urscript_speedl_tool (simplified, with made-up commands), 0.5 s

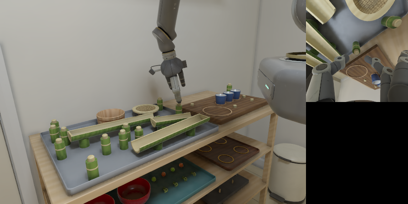R 107 246 910, 21 98 4, 10 -6 99, 44, tips 0 -35 176, 30 123 159, 0 33 178, -30 125 157. Base. Camera 355, -1 29 96, 100 4 0

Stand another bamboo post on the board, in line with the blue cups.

speedl(in_tool([0.018, -0.004, 0.078, 0.00, 0.00, 0.00]), a=5)
rq_move(181)
set_thumb([0.000, 0.000, 0.000])
set_index([0.000, 0.000, 0.000])
set_middle([0.000, 0.000, 0.000])
set_ring([0.000, 0.000, 0.000])
set_base([0.000, 0.000, 0.000])
